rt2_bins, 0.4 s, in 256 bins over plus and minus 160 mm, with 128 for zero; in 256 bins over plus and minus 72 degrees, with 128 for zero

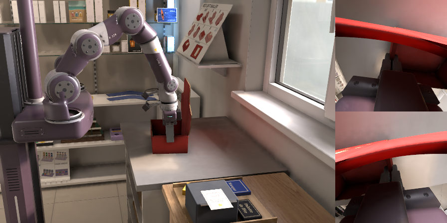R 443 -107 66, 5 0 -100, -12 -99 -1, 9. L 464 92 63, 4 -1 -100, -12 -99 0, 9. Base. Camera 177 -1361 598, 19 93 -31, 98 -20 1

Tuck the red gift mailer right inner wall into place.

0 128 128 124 128 128 128 244 128 128 128 128 128 128 255 128 128 128
